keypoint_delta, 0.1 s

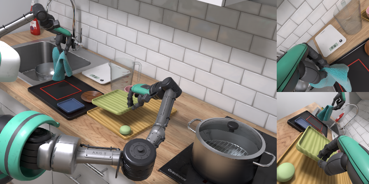R 33 686 1126, -25 94 23, -68 -34 65, 0, tips 14 39 123, 23 51 125, 6 52 125, -10 43 56, -22 42 51. L -294 594 1417, 0 100 0, -72 0 -69, 2, tips 9 -34 124, 23 -49 125, 5 -54 125, -10 -43 56, -22 -42 51. Base. Camera 779, 4 48 88, 100 -8 0

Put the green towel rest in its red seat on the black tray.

R479500514499499500499499499t505532483i496481490m499481488r500500500l500500500 L474500511504501503497501497t508476492i497509496m500512494r500500500l500500501 B500500500
